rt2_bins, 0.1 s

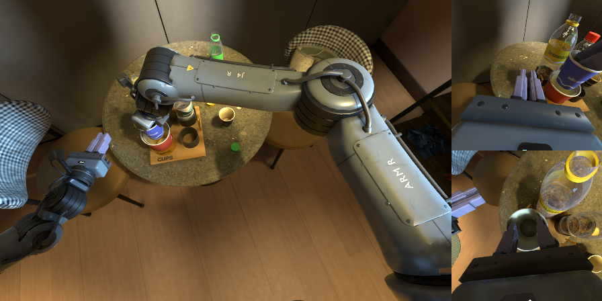R 564 174 995, 31 39 -87, 79 -62 0, 40. L 537 315 969, 92 -23 -30, -24 -97 0, 8. Base. Camera 215 -9 1541, 36 -6 -93, -17 -99 0

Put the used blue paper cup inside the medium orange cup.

0 128 128 117 128 128 128 141 128 128 128 128 128 128 230 128 128 128
